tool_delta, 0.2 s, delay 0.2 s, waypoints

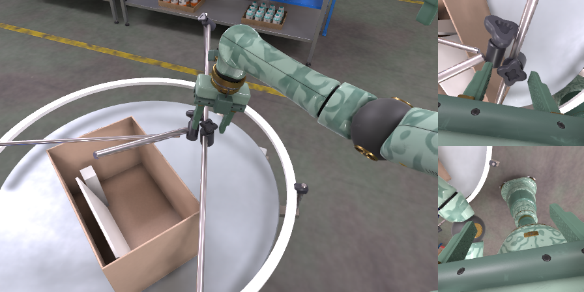R 353 200 467, 0 100 0, 90 0 43, 110. L -6 521 541, -26 96 -1, 96 26 8, 54. Camera 789, 2 74 67, 100 -3 0

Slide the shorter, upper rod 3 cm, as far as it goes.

R500500500500500500500 L500499480499500497500
